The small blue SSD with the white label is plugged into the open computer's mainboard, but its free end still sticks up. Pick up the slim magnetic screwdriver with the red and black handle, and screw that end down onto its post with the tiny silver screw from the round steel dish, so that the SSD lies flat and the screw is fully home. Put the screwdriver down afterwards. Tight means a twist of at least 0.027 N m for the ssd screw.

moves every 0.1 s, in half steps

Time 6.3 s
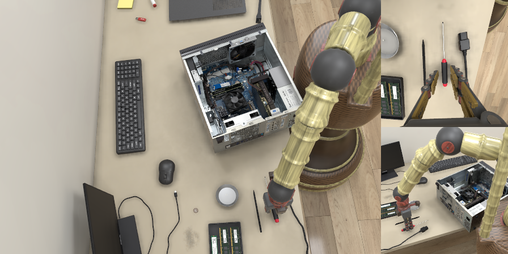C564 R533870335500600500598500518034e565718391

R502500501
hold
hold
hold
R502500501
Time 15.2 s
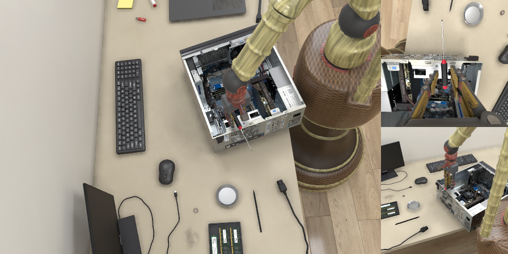C564 R501831413500600500407500464034e562682444

R498466485500486500500
R496462470500474500500
R490468449500456500500
R487478430500440500500
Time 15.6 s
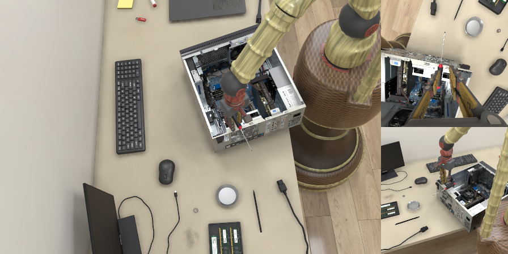C564 R500825405500600500418500443023e564681443

R483488416500428500500
R480492409498422499500
R482494410498420499500
R482496410498420499500
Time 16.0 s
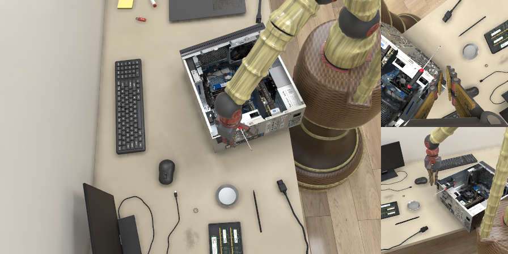C564 R495824386500600500461500408010e560685433

R482500411498420501500
R483508414498422501500
R484524418498426499500
R486544425498430499500
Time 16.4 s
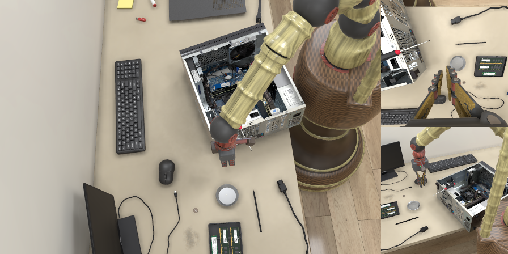C564 R491828368501600501514500401010e555692423

R486564433498434499500
R490576441498438501500
R490584447498442501500
R491586452498448501500
